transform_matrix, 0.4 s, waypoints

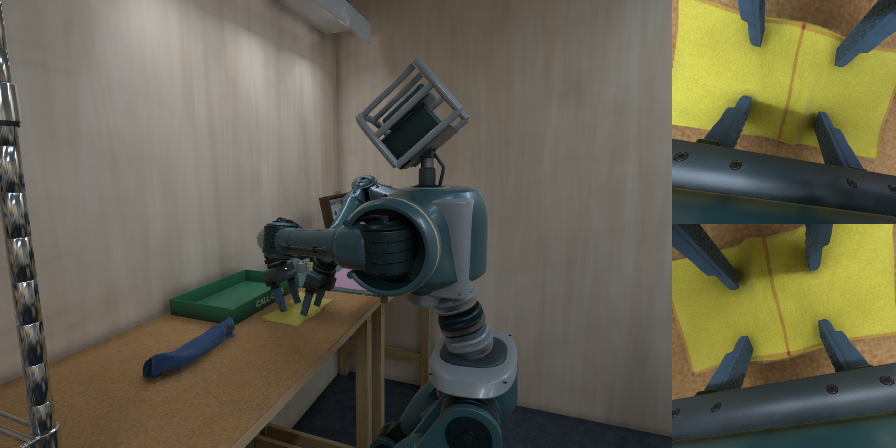R 391 -101 17, 33 0 -94, 1 -100 0, 74. L 466 -102 16, -32 0 -95, -1 100 0, 71. Base. Camera -174 912 434, 42 -89 -14, -90 -43 -2
right matrix: 0.942 0.014 0.335 0.391 0.014 -1.000 0.001 -0.101 0.335 0.004 -0.942 0.017; gripper: 0.074
left matrix: -0.946 -0.010 -0.325 0.466 -0.009 1.000 -0.004 -0.102 0.325 -0.001 -0.946 0.016; gripper: 0.071
base: 0.000 0.000 0.000

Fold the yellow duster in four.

right matrix: 0.944 0.009 0.329 0.396 0.010 -1.000 -0.002 -0.102 0.329 0.006 -0.944 0.014; gripper: 0.064
left matrix: -0.946 -0.010 -0.325 0.471 -0.009 1.000 -0.004 -0.102 0.325 -0.001 -0.946 0.013; gripper: 0.053
